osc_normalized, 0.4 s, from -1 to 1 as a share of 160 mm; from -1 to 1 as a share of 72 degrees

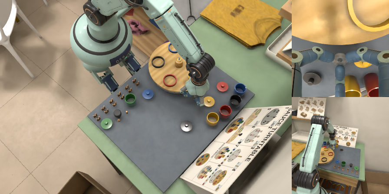R 509 25 59, 0 0 -100, 82 58 0, 21, tips 0 -20 132, 16 9 132, -16 8 133. Base. Camera 797 -463 1171, -36 27 -89, 71 70 -7

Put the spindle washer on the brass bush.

[-0.424, 0.189, 0.359, 0.001, -0.002, -0.028, 0.91, 0.000, 0.000, 0.000, 0.000, 0.000, 0.000, 0.000, 0.000, 0.000, 0.000, 0.000, 0.000]
